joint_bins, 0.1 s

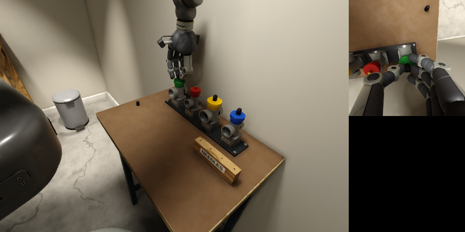R joints 3 49 14 87 -23 50 -62, 689 89 157, 4 7 -100, 47 88 8, 11, tips 0 -16 175, 30 12 177, 0 18 178, -30 13 177. Torso joints 886. Camera 118 -279 458, 65 45 -61, 58 -81 3

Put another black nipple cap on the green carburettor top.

128 128 128 128 128 128 128 0 128 127 129 128 128 128 128 131 129 128 128 128 128
